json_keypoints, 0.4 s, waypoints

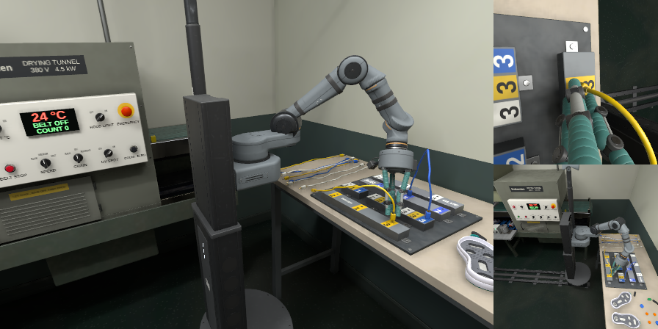R 385 -369 919, -34 -33 -88, -61 -63 47, 16. Base. Camera -355 -874 1385, 39 86 -34, 90 -43 -5
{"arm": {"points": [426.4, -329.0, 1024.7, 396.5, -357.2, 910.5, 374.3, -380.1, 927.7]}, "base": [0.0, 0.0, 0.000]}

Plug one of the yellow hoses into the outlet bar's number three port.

{"arm": {"points": [414.8, -341.1, 1023.6, 392.0, -361.9, 907.2, 378.9, -375.4, 913.9]}, "base": [-0.5, 0.0, 0.000]}
